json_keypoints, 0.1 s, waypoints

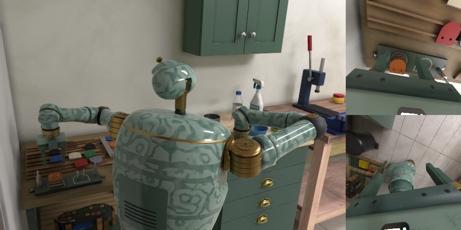R 432 -129 936, 0 0 -100, 0 -100 0, 110. L -16 529 947, -1 0 -100, 81 -58 -1, 63. Base. Camera -772 -454 1564, 83 46 -33, 49 -87 2
{"right": {"points": [432.5, -128.7, 1055.7, 432.4, -63.8, 935.7, 432.4, -193.8, 935.8]}, "left": {"points": [-14.2, 528.9, 1066.5, 18.2, 504.4, 946.2, -49.4, 552.8, 946.9]}, "base": [0.0, 0.0, 0.000]}

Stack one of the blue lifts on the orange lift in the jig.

{"right": {"points": [433.0, -129.0, 1055.3, 432.8, -63.9, 935.3, 432.9, -193.9, 935.3]}, "left": {"points": [42.3, 586.5, 1058.1, 75.7, 563.0, 937.8, 7.4, 610.4, 938.4]}, "base": [-0.1, -0.1, -0.001]}
